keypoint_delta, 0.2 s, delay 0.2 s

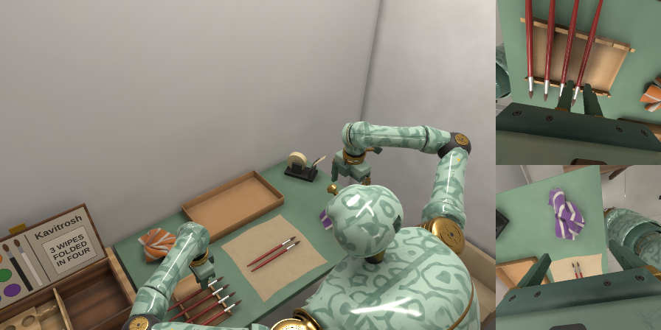R 293 886 945, -1 100 0, 58 0 -82, 110. L -176 1024 694, 1 100 1, -58 0 82, 20. Base. Camera 1087, -2 64 77, 100 4 0

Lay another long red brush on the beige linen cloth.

L476514486498500504503500497 B500500500
